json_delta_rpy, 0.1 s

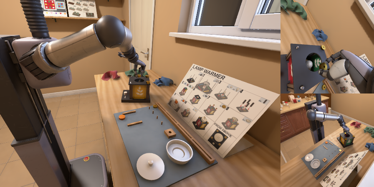R 512 14 180, 0 -1 -100, 97 23 -1, 10, tips 15 23 104, 16 53 105, 6 38 53, -9 37 47. Base. Camera 232 -715 458, 33 82 -47, 93 -36 2

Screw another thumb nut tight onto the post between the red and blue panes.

{"arm": {"position": {"x": -3.4, "y": 17.0, "z": 0.0}, "rotation": {"roll": 0.1, "pitch": -0.1, "yaw": 6.7}, "grip": 0.00}}
